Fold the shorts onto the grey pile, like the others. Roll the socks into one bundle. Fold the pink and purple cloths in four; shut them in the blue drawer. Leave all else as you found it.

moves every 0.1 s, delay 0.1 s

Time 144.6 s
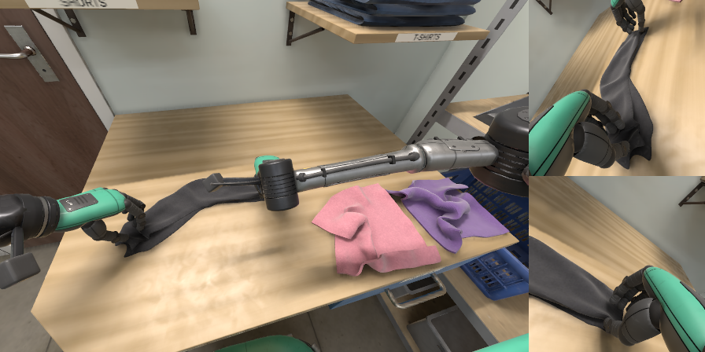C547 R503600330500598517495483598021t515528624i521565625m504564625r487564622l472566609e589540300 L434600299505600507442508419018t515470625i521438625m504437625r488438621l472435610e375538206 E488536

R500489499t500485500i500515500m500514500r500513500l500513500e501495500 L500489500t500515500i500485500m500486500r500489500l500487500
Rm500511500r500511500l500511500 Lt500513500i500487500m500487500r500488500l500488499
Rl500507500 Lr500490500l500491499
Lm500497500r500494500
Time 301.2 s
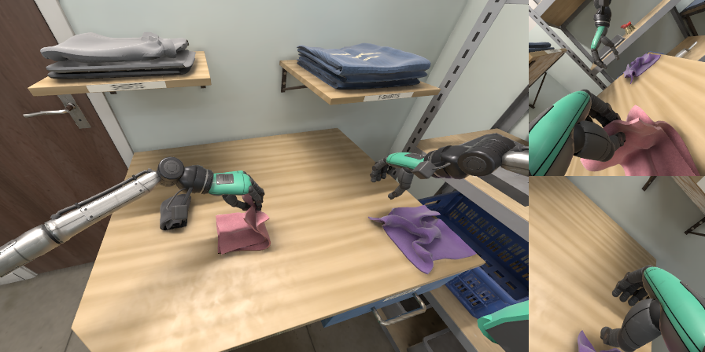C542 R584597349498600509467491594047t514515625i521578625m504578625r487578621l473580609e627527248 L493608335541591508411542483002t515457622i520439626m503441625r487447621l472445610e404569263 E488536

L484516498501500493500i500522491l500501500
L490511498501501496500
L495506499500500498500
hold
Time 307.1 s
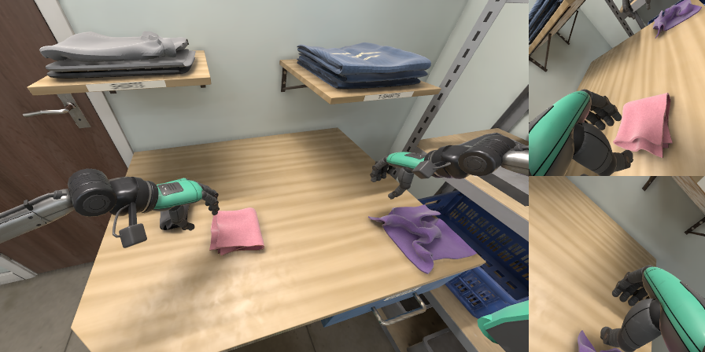C542 R584597348498600509467491594047t514515625i521578625m504578625r487578621l473580609e627527248 L464600321514598513428519433047t515484624i521422625m504422625r487422622l473420610e381554240 E488536

L501498499
hold
hold
hold
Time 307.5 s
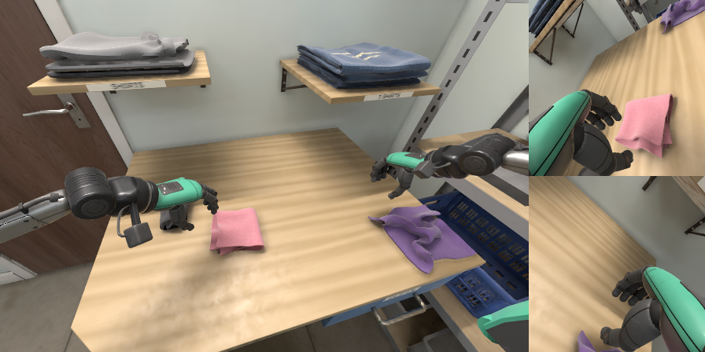C542 R584597348498600509467491594047t514515625i521578625m504578625r487578621l473580609e627527248 L465600321513598513430518431047t515484624i521422625m504422625r487422622l473420610e381554240 E488536

hold
hold
L500501499
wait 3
E492501
E468504
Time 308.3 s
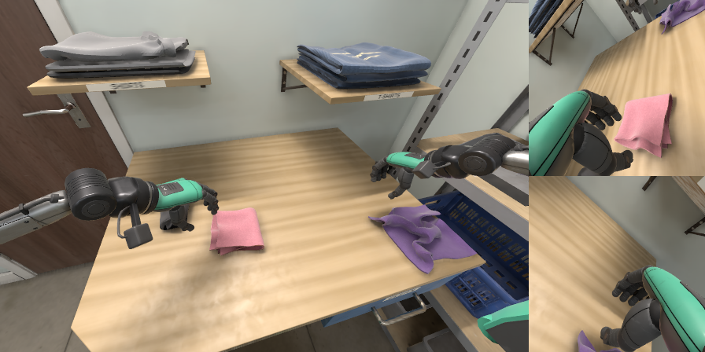C542 R584597348498600509467491594047t514515625i521578625m504578625r487578621l473580609e627527248 L465600321513598513430518431047t515484624i521422625m504422625r487422622l473420610e381554240 E488536

E437509
E410513
E401514
E416512
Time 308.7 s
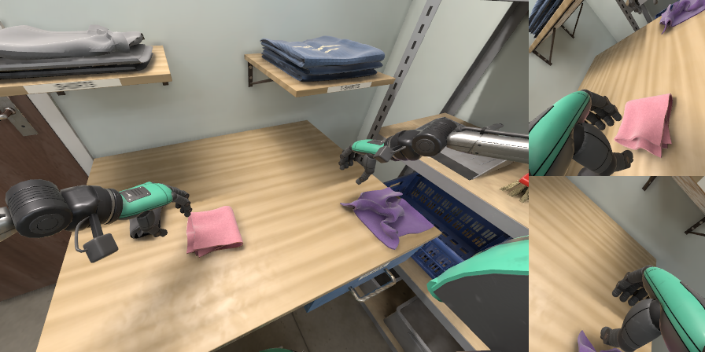C544 R553596365496600508445491583047t514515625i521578625m504578625r487578621l473580609e619526278 L443599310509598515449518416047t515484624i521422625m504422625r487422622l473420610e382554211 E474538

E446508
hold
hold
hold
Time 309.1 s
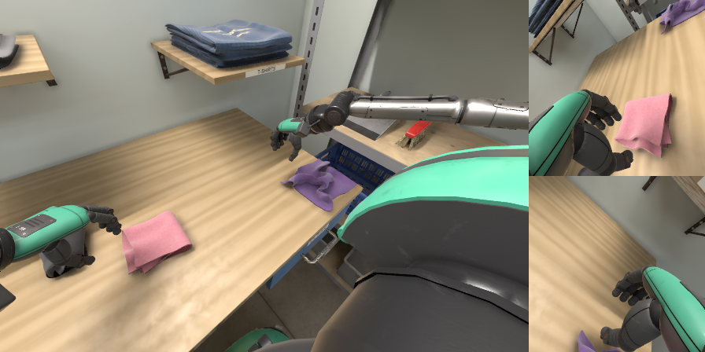C545 R519596374494600506427491568047t514515625i521578625m504578625r487578621l473580609e603526305 L425599294505598517470518406047t515484624i521422625m504422625r487422622l473420610e389553183 E460540

hold
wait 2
R499500500
R497500499 B500499498
R494500499500499500500 B500498496
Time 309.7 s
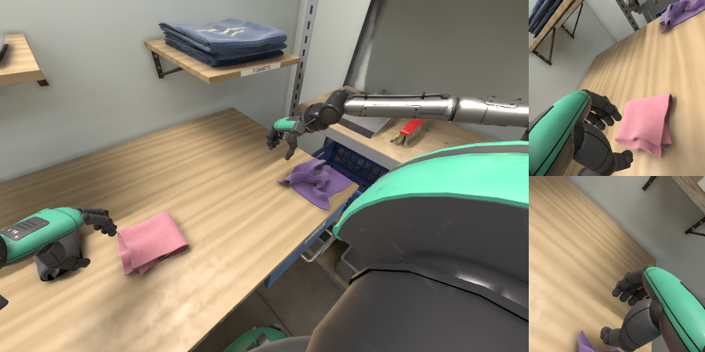C545 R518596374494600506427491568047t514515625i521578625m504578625r487578621l473580609e603526306 L425599294505598517471518406047t515484624i521422625m504422625r487422622l473420610e389553183 E460540

R491500498500498500500 B501497493
R488500498500498500500 B502497490
R484500497500497500500 B502496487
R481500496500497500500 B502495485
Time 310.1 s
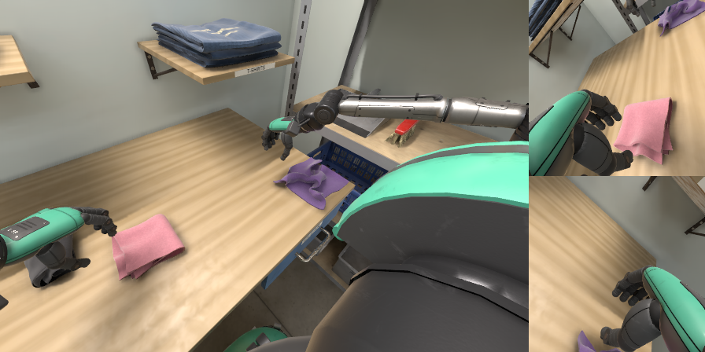C545 R513596373494600506425491566047t514515625i521578625m504578625r487578621l473580609e601528308 L425599294505598517471518406047t515484624i521422625m504422625r487422622l473420610e389553183 E460540

R479499494500497500500 B502494484
R477499493500496500500 B503493481
R474500492500495500500 B503492479
R472500492500495500500 B503492478
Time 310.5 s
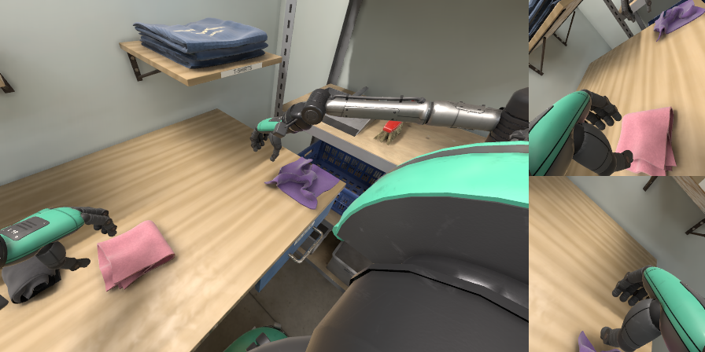C545 R505596371494600506422491562047t514515625i521578625m504578625r487578621l473580609e598531312 L425599294505598517471518406047t515484624i521422625m504422625r487422622l473420610e389553182 E460540

R471500492500496500500 B503492477
R471499490500496500500 B503491476
R470499488500495501500 B503491475
R470500488500495501500 B503491475
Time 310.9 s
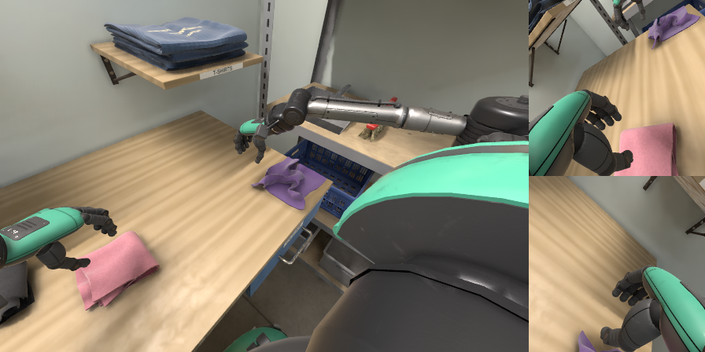C545 R492596366493600505418491556047t514515625i521578625m504578625r487578621l473580609e593539318 L425599294505598517471518406047t515484624i521422625m504422625r487422622l473420610e389553183 E460540

R471500488500495500500 B504491474
R471500488500495500500 B504491475
R472500488500495500500 B503492476
R473500488500495500500 B503492477
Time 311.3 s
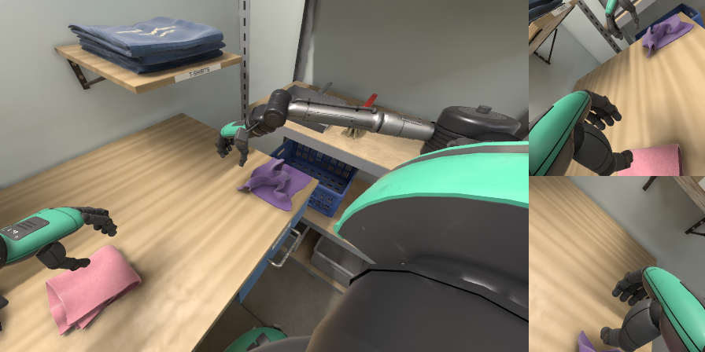C545 R481596362493600505415491551047t514515625i521578625m504578625r487578621l473580609e586544321 L425599293505598517471518406047t515484624i521422625m504422625r487422622l473420610e389553181 E460540

R475499488501496500500 B503492478
R477499488501496500500 B503493480
R479500489500496500500 B502493482
R482499490500497500500 B502494484
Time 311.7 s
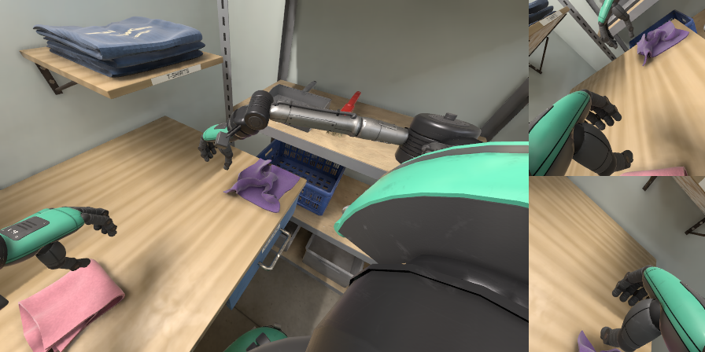C545 R471596357493600505412491546047t514515625i521578625m504578625r487578621l473580609e579550325 L425599293505598517471518406047t515484624i521422625m504422625r487422622l473420610e389553182 E460540

R485499491500497501500e489503505 B502495486
R488500493 B502496489
R490500494500498500500 B501497491
R493500496 B501498494
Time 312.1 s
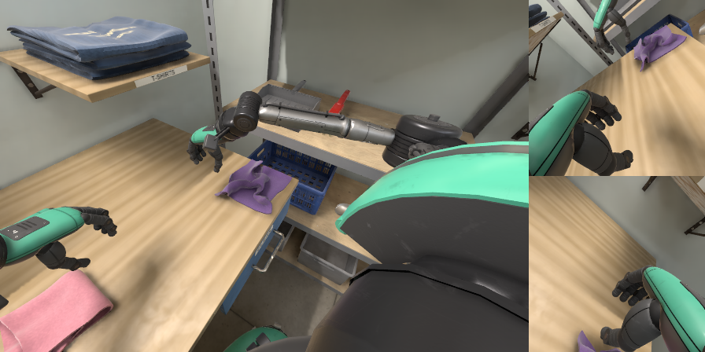C545 R465596353492600504410491542047t514515625i521578625m504578625r487578621l473580609e575552327 L425599293505598517471518406047t515484624i521422625m504422625r487422622l473420610e389553183 E460540

hold
R499499499
hold
hold
hold
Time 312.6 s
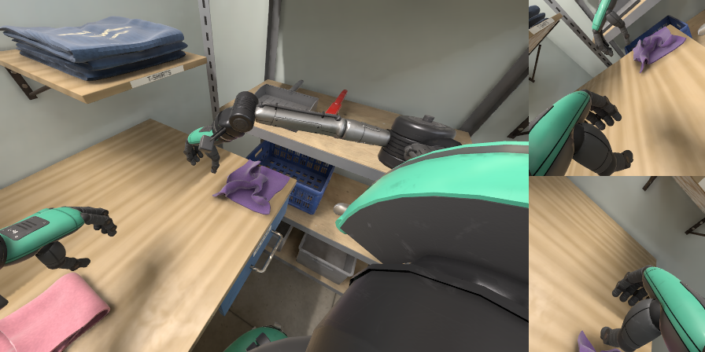C545 R464596353492600504410491542047t514515625i521578625m504578625r487578621l473580609e574553328 L425599294505598517471518406047t515484624i521422625m504422625r487422622l473420610e389553183 E460540

E503500
E521501
E551503
E581506
E598507
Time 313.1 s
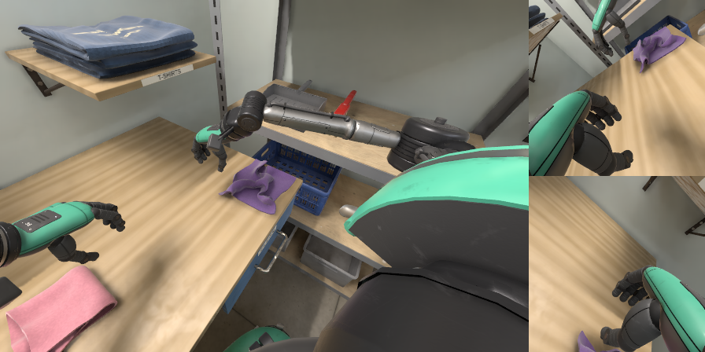C545 R472596355493600505413491548047t514515625i521578625m504578625r487578621l473580609e580552323 L429599298506598517465518408047t515484624i521422625m504422625r487422622l473420610e387553190 E464540

E593507
E566505
hold
hold
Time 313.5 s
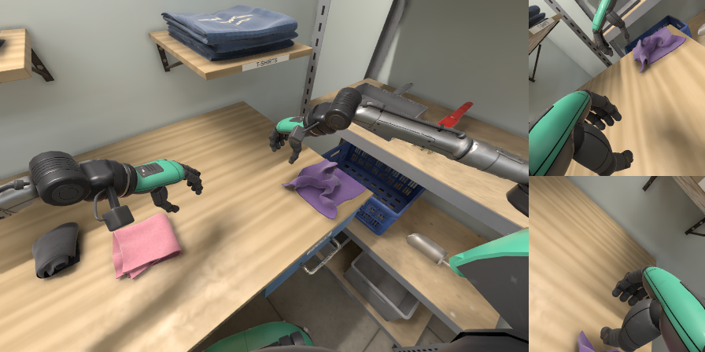C548 R521595357495600507436491576047t514515625i521578625m504578625r487578621l473580609e609552288 L460598320512598513434518427047t515484624i521422625m504422625r487422622l473420610e381552234 E485542

hold
hold
hold
hold
R504500502 L506500502500498500500
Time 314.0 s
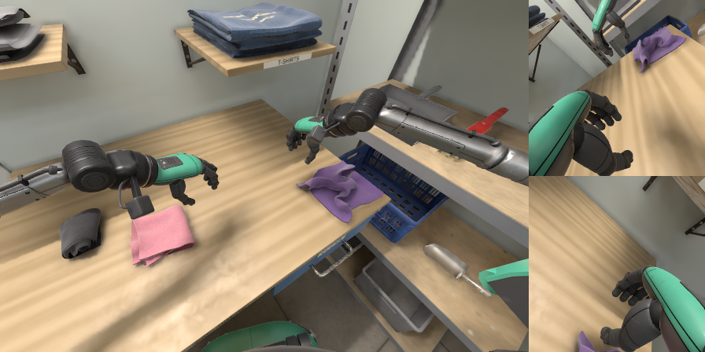C548 R527595356495600508440491579047t514515625i521578625m504578625r487578621l473580609e612551282 L464598322513598513430518431047t515484624i521422625m504422625r487422622l473420610e381552241 E488542

R509500504500501500500t501501500i500499500m500499500 L514500505500495500500t500499500i500501500m500501500r500501500l500501500
R517501509499503500500 L527500510499491501500
R524502512499504500500t500502500i500501500m500501500r500499500l500499500 L538500514499487501500i500499500m500499500
R528504515499504500500t500501500i500499500m500499500 L545501517499485501500i500501500m500501500
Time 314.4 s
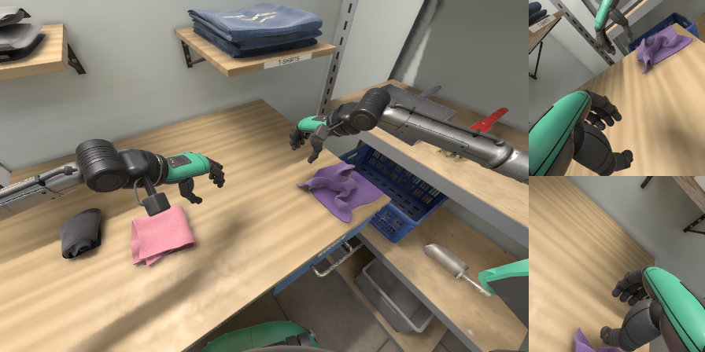C548 R531595358495600507441491580046t515516625i521577625m504577625r487578621l473580609e613551282 L470598324511599513435517426045t515483624i521423625m504423625r487422622l472420610e384554246 E488542

R529506515500505500500i500500501m500500501r500498500l500498500 L547502518499484501500i500499500m500499500r500501500l500501500
R529507515500505500500t500505499i500498500m500499500 L547502518499483501500t500495500i500502500m500501500
R529508514500505500500t500502500i500498500m500498500r500498500l500498500 L546503518500483500500t500498500m500502500r500502500e546513538
R529508514499504500500t500504499i500497499r500499500l500499500 L546504518500483501500t500497500m500501500l500501500
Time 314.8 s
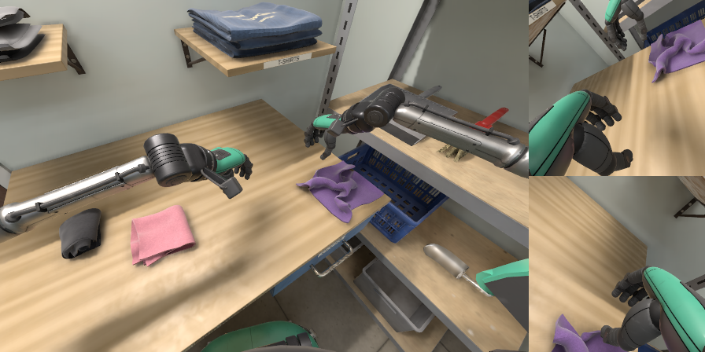C548 R542597364496600507446492584044t515518624i521577626m504577626r487577621l473579609e615549279 L488599331507599512452514413044t515482624i521423625m504423625r487423622l472421610e398562262 E488542

R528509514499504499500t500500501i500498500m500498500r500498500l500498500 L545504519500484501500t501493499i500504500m500503500l500502500
R527511515500505498500t500502500 L545506519499485501500t501500500i500500501m500500501
R526513514501505497500t500506499i500496499m500498499r500498500l500498500 L544510519499486501500t500496500i500502500m500502500r500502500l500502500
R526516514501505496500t500501500i500499500m500499500 L544513518499487500500t499503501
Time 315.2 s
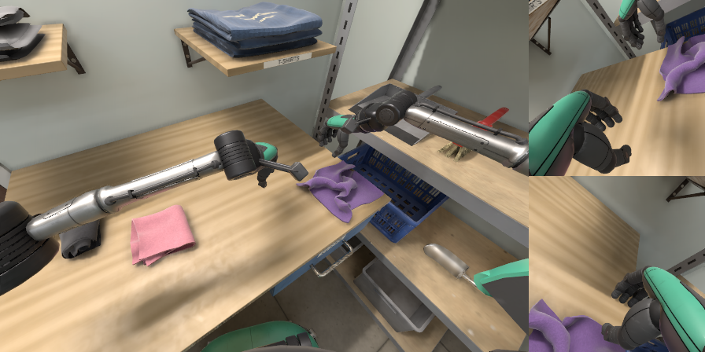C548 R553601370497600506452494587039t515520625i521574625m504575625r487575621l472577609e616549278 L505601339504599512473513405036t516477624i521426625m504425625r487425622l472423610e419566275 E488542

R525517514502505496500t500505500i500498500m500498500r500498500l500498500 L543516518499488500500t499501501i500502500m500503500r500502500e556499513
R524519513501505496500t500498501i500500501 L542518518499488500500t500502500i500501500l500501500e554490513
R522518512501504497500t500502500i500499500m500499500r500498500l500498500 L538518518500489501500i500501500e552483511
R517516510501503497500t500498500i500499500m500498500 L529515513500491501500l500501500e541488506
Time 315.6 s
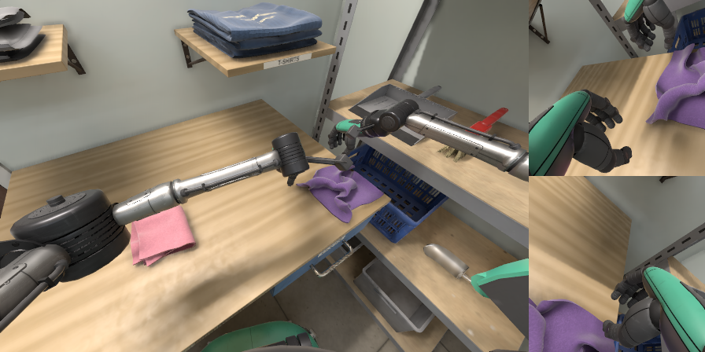C548 R563608376503600507457494590033t515525624i521572625m504573625r487573621l472575609e615551278 L523607347502599510490510401036t515479625i521427626m504427626r487427622l472424610e441565281 E488542

R511510507 L518509509500494500500e529494501
L508505504
R501500500
L500500500501500500500
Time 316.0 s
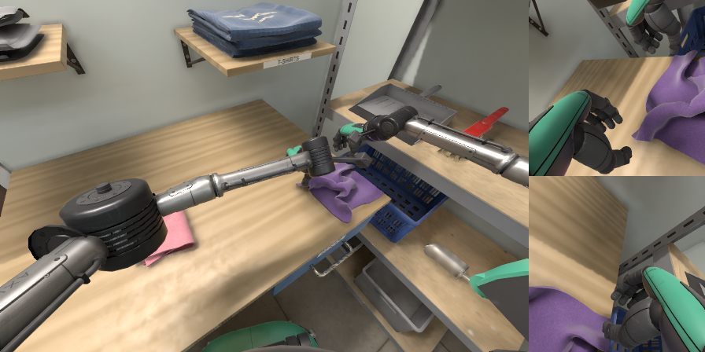C548 R569613379505600508460495591033t515523624i521571625m504571625r487571621l472573609e614552279 L531612351500600510499510400036t515479624i521428625m504428626r487427622l472425610e454562282 E488542

hold
R500500500500501500500
hold
hold
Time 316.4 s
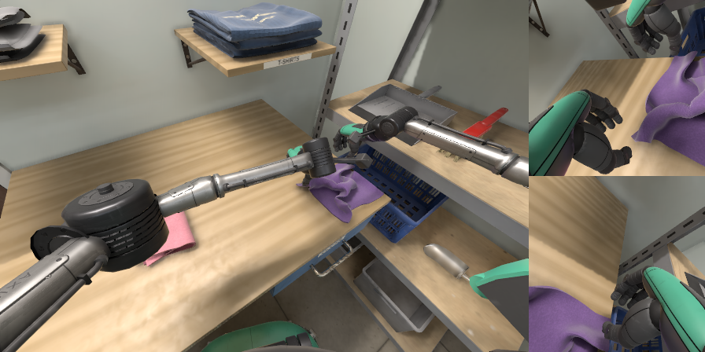C548 R569613379506600508460495591033t515523624i521571625m504571625r487571621l472573609e614552279 L531612351500599510499510401036t515479624i521428625m504428626r487427622l472425610e454562282 E488542

hold
hold
R501501501 L500501501499500500500i500499500m500499500l500499500
R501503501 L501504503t500503500i500497500m500497500r500497500l500497500
R502507502499499501500 L503509505498500500500
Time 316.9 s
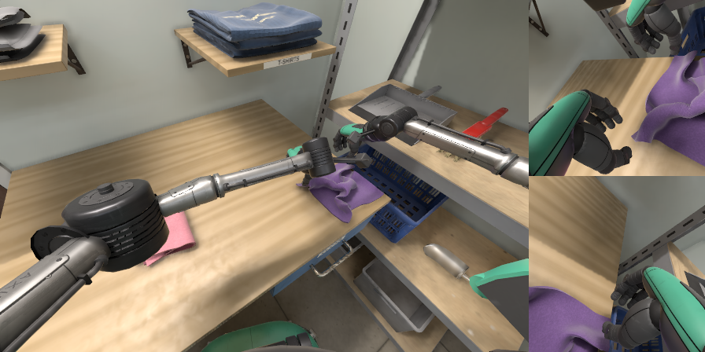C548 R569613379506600508460495592033t515523624i521571625m504571625r487571621l472573609e614553279 L531612352500600510499510400038t515479624i521427625m504427626r487426622l472424610e455562282 E488542

R503510503 L505513506497500500500
R504512503498499502500 L505514506496500500500t500504500i500497500m500496500r500497500l500497500
R503513502498499502500 L504515505496500500500i500497500
R502514501499499501500 L503515504
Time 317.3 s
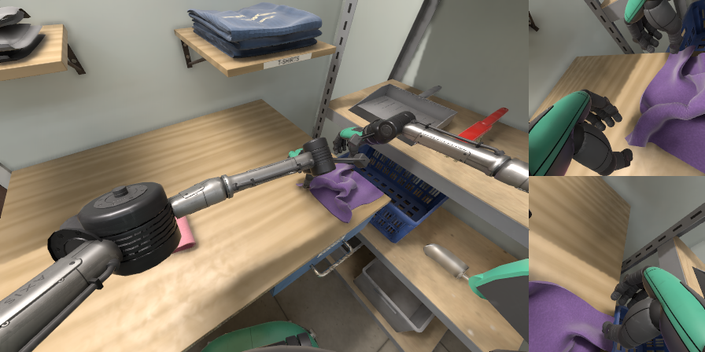C548 R570618380504600506459496591033t515523624i521571625m504571625r487571621l472573609e613554280 L533617354500600505499505400045t515483624i521424625m504423626r487423622l472421610e459563282 E488542

R503515500 L502516503499500500500
R503515500 L501514502
R502514500 L501513501
R501512500 L501511500
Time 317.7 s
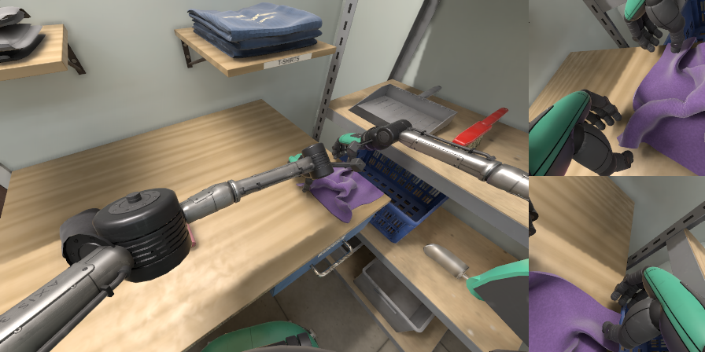C548 R571624380503600506458496591033t515523624i521571625m504571625r487571621l473573609e612557281 L534624355500600503499503400048t515484624i521422625m504422626r487422622l472420610e464564280 E488542

R500510499 L501509500
R500508499 L500506500
R500507499 L500505500
R500507500
